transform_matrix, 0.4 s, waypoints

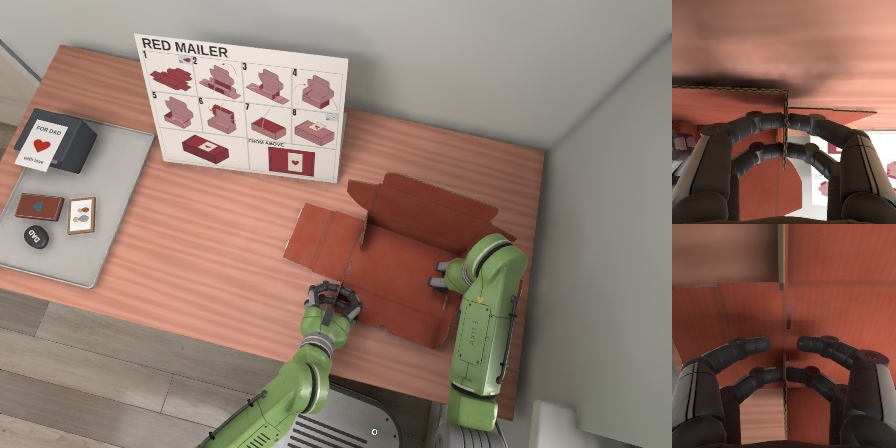R 536 -127 26, 1 0 -100, -2 100 0, 25, tips 18 -20 131, 18 21 131, -18 8 130, -18 -7 130. L 435 105 41, 76 1 -65, -1 100 0, 0, tips 18 8 130, 18 -6 130, -18 -7 130, -18 8 130. Base. Camera 304 70 981, 28 9 -96, 34 -94 1
right matrix: -1.000 -0.016 0.007 0.536 -0.016 1.000 0.003 -0.127 -0.007 0.002 -1.000 0.026; gripper: 0.025; thumb: 0.018 -0.020 0.131; index: 0.018 0.021 0.131; middle: -0.018 0.008 0.130; ring: -0.018 -0.007 0.130
left matrix: -0.651 -0.010 0.759 0.435 -0.006 1.000 0.008 0.105 -0.759 0.001 -0.651 0.041; gripper: 0.000; thumb: 0.018 0.008 0.130; index: 0.018 -0.006 0.130; middle: -0.018 -0.007 0.130; ring: -0.018 0.008 0.130
base: 0.000 0.000 0.000

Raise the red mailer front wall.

right matrix: -1.000 -0.016 0.003 0.537 -0.016 1.000 0.003 -0.128 -0.003 0.002 -1.000 0.024; thumb: 0.018 -0.021 0.131; index: 0.018 0.020 0.131; middle: -0.018 -0.001 0.125; ring: -0.018 0.001 0.125
left matrix: -0.896 0.012 0.443 0.452 -0.006 0.999 -0.039 0.102 -0.443 -0.038 -0.896 0.048; thumb: 0.018 -0.004 0.120; index: 0.018 0.015 0.114; middle: -0.018 0.014 0.114; ring: -0.018 -0.015 0.114
